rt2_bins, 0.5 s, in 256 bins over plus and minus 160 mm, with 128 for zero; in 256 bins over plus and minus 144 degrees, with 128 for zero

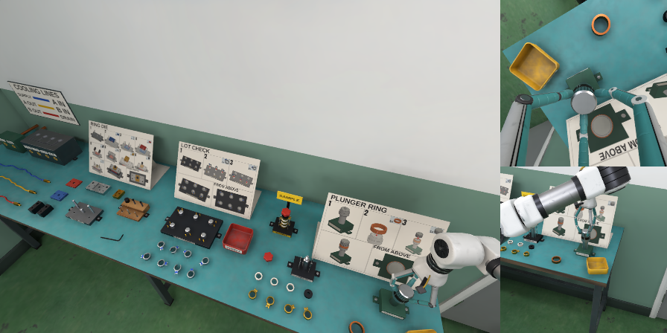R 477 -504 135, 0 0 -100, 96 29 0, 43, tips 0 -27 200, 25 14 200, -24 14 200. Base. Camera 139 -6 1012, 72 5 -69, 6 -100 -1

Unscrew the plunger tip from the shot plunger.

0 129 128 127 128 128 130 219 128 151 118 97 110 112 159 110 112 128 128 128
